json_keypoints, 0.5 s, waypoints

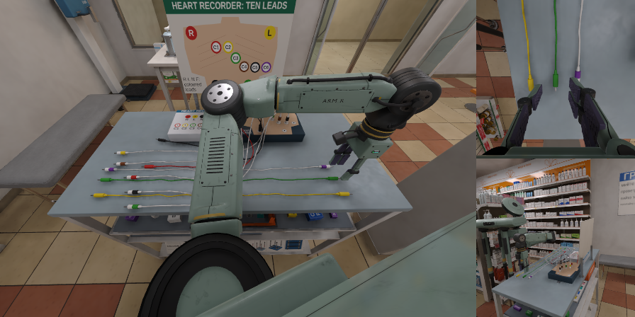R 390 -436 946, 0 0 -100, 94 -35 0, 48. Base. Camera 228 -27 1343, 60 -23 -76, -36 -93 0
{"arm": {"points": [389.1, -435.4, 1066.2, 357.8, -424.0, 946.0, 421.4, -447.5, 946.3]}, "base": [0.0, 0.0, 0.000]}

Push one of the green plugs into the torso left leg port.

{"arm": {"points": [394.8, -419.4, 1035.2, 378.0, -413.3, 915.1, 412.4, -426.4, 915.3]}, "base": [-0.1, -0.1, 0.000]}
